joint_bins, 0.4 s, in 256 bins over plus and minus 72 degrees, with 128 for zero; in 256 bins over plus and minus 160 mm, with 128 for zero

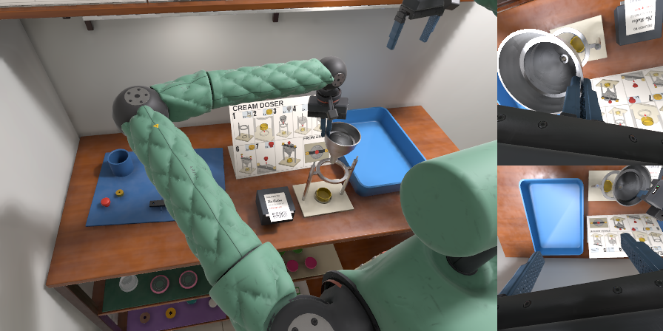R joints 129 65 -92 113 -61 113 -126, 583 -378 599, 0 0 -100, 0 100 0, 110. L joints 102 16 -91 111 107 -80 54, 576 -172 335, -11 -12 -99, 63 76 -16, 3. Torso joints 714. Base. Camera 16 380 1004, 59 -30 -75, -41 -91 4

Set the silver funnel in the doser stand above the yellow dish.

128 128 128 128 128 128 128 255 127 127 127 129 126 129 129 0 128 128 128 128
